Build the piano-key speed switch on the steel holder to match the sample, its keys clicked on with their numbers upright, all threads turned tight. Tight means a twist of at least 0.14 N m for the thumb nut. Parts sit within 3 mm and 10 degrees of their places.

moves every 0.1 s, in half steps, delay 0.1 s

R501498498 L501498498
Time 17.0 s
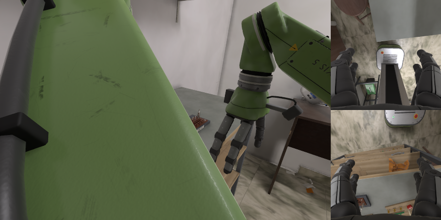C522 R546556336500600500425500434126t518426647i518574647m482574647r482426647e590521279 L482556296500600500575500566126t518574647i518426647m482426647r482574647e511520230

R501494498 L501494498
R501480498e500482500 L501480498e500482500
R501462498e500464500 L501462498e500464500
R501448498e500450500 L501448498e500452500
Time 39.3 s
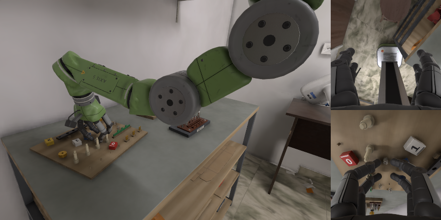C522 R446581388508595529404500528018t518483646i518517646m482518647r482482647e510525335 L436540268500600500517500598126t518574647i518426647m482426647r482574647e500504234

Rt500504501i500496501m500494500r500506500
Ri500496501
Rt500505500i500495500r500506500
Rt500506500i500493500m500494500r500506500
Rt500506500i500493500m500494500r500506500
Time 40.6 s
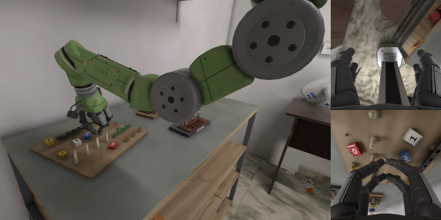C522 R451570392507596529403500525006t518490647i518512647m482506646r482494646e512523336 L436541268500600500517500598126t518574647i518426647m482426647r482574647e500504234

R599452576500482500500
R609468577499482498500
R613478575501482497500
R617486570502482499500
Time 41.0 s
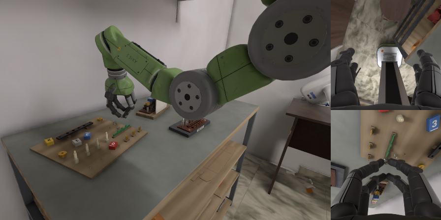C522 R475562410502596529401499510006t518490647i518512647m482506646r482494646e523523337 L436540268500600500517500598126t518574647i518426647m482426647r482574647e500504234

R622492562502484499500e545498497
R627496556502484499500
R629496551502484499500
R631504543501484497500
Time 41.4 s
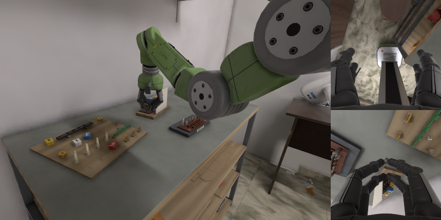C522 R497562420499596529400499500006t518490647i518512647m482506646r482494646e531523336 L436540268500600500517500598126t518574647i518426647m482426647r482574647e500504234

R631506535501484497500
R629514528502484499500
R625522521502484499500
R603530513502486499500
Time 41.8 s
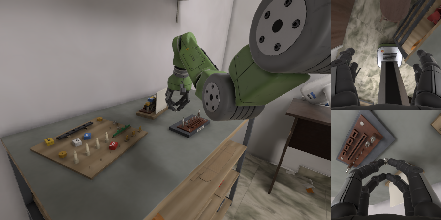C522 R526566427495596529401499486006t518490647i518512647m482506646r482494646e537524335 L436540268500600500517500598126t518574647i518426647m482426647r482574647e500504234

R569534505501490497500
R536528502
Rt500505498i500491497m500496498r500504498
R503500498i500492497m500497498r500503498
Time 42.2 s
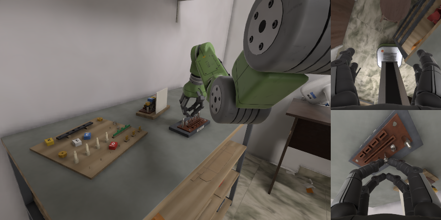C522 R533570428495596529401500483006t518490647i518512647m482506646r482494646e539525334 L436540268500600500517500598126t518574647i518426647m482426647r482574647e500504234

hold
Rm500497499
Rr500503499
hold
R502502499
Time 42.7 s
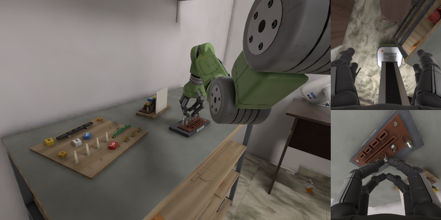C522 R533570428495596529401500484006t518490647i518512647m482506646r482493646e539525334 L436540268500600500517500598126t518574647i518426647m482426647r482574647e500504234

R503504498
R503504498
R502504496
R501508497
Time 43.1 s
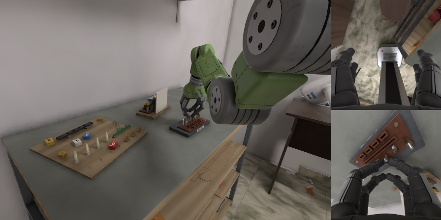C522 R533572428495596529401500484006t518490647i518512647m482506646r482493646e539526334 L436540268500600500517500598126t518574647i518426647m482426647r482574647e500504234

R501508497
R502504499
hold
hold
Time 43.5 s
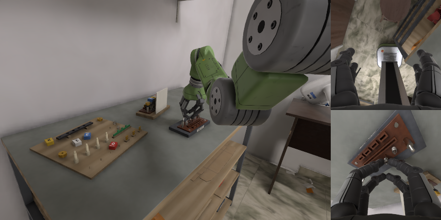C522 R533573428495596529401500484006t518490647i518512647m482506646r482493646e539526334 L436540268500600500517500598126t518574647i518426647m482426647r482574647e500504234

hold
R501510497t500502499i500496499m500498499r500502499
R501518497t499500500i500499500m500499500r500501500
R502514499t500499500i500501500m500501500r500499500
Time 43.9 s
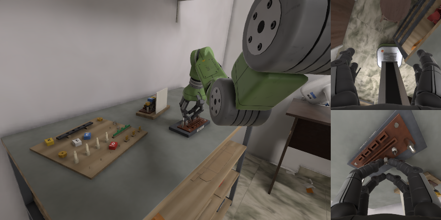C522 R533575428495596529401500484008t518489647i518513648m482507646r482493646e539527333 L436540268500600500517500598126t518574647i518426647m482426647r482574647e500504234

R502504499t500498500i500502500m500502500r500498500
Rt500498500i500502500m500503500r500497500
Rt500497500i500503500m500503500r500497500
Rt500496499i500504499m500507500r500494500
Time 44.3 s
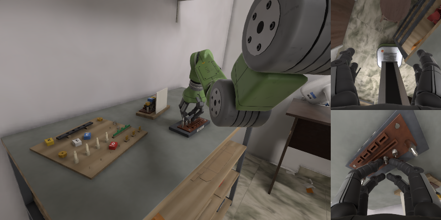C522 R533576428495596529401500484012t518487647i518515648m482509646r482490646e539527333 L436540268500600500517500598126t518574647i518426647m482426647r482574647e500504234

R501494497i500502499r500494500
R493476497500498500500
R479456496500496500500i500499500m500503501
R443450495496492500500
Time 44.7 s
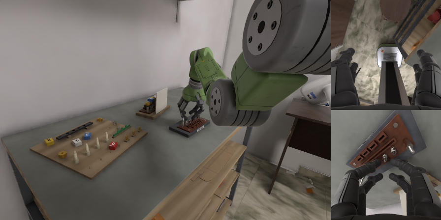C522 R531571428495596529402500482017t518484646i518517647m482515646r482485646e539526334 L436540268500600500517500598126t518574647i518426647m482426647r482574647e500504234

R405456494493486500500
R380468495492482498500
R370480494492480498500
R368488493490480499500
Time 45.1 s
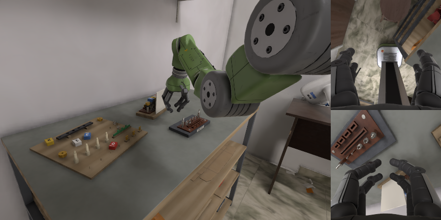C522 R508565427494597523404501471016t518484646i518516647m482516647r482484646e533523340 L436540268500600500517500598126t518574647i518426647m482426647r482574647e500504234

R369494495490480499500
R370498494492482498500
R369504492492482498500
R369510492492480498500
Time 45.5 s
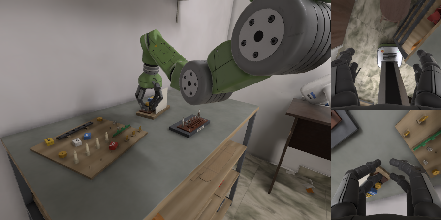C522 R480565426494599516409501459016t518484646i518516647m482516647r482484646e522519350 L436540268500600500517500598126t518574647i518426647m482426647r482574647e500504234

R372516493492480498500
R379528493493482500500
R391536493495484499500
R425542496497488499500
